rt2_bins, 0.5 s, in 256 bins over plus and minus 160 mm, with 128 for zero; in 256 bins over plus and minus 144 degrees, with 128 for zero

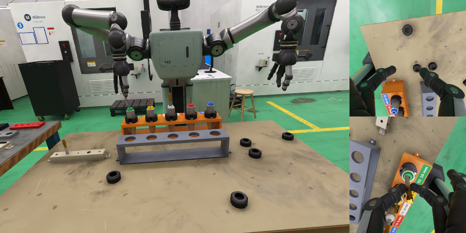R 398 -258 245, 2 0 -100, -88 -47 -2, 5, tips 0 -11 145, 23 78 145, 0 11 147, -23 86 142. L 471 442 262, 0 -1 -100, 99 -17 0, 43, tips 0 31 145, 23 -102 129, 0 -30 147, -23 -103 129. Base. Camera 1265 -27 450, -93 0 -36, 2 100 -5

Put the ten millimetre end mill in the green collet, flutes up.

0 124 135 124 128 128 128 255 128 128 128 128 128 128 128 128 128 128 128 128 128 128 128 128 128 128 166 128 128 128 128 128 128 128 128 128 128 128 128 128 128 128
